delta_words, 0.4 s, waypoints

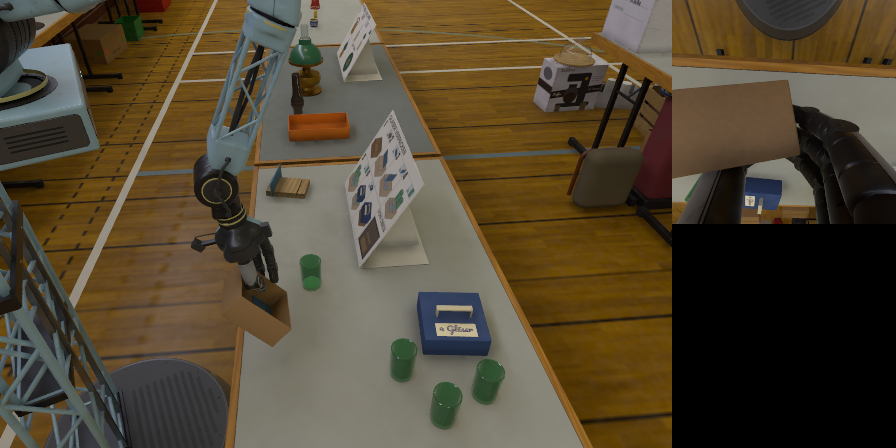R -181 755 757, 19 98 2, -8 0 100, 0, tips 0 -10 175, 30 7 177, 0 10 178, -30 6 178. Base. Camera 893, -1 62 79, 100 1 0

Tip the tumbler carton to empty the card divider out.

R down 9 near 5 tipleft 1t500522489i500490496m500487494r500490495 B500500500
